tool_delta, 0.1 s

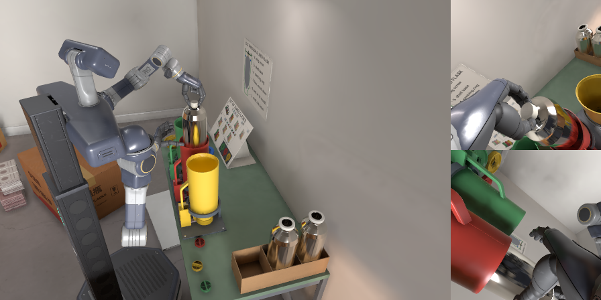R -203 762 1202, 90 2 44, -44 0 90, 96, tips 15 -26 115, 21 120 116, 4 120 117, -12 121 113, -28 115 94. L -126 606 1233, 5 100 1, -99 5 -9, 25, tips 15 -26 124, 24 -67 125, 7 -66 125, -10 -42 56, -22 -42 51. Base. Camera 1779, 1 57 82, 100 -2 0

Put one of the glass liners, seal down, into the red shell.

R497500462500500499499t500500500i500500500m500500500r500500500l500502498 L500505529500500500485t505458481i497524491m499521490r500501501l500500500 B500500500
